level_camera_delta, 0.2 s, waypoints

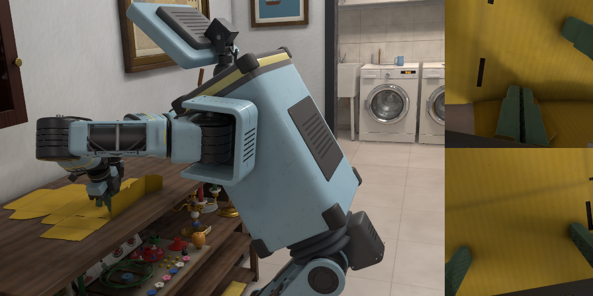R -417 527 1483, -18 98 5, 27 0 96, 110. L -373 519 1359, 11 94 32, 29 -34 89, 2. Base. Camera 1344, -1 25 97, 100 5 0

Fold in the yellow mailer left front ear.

R502513500500499499500 L479487501500500500504 B500500500
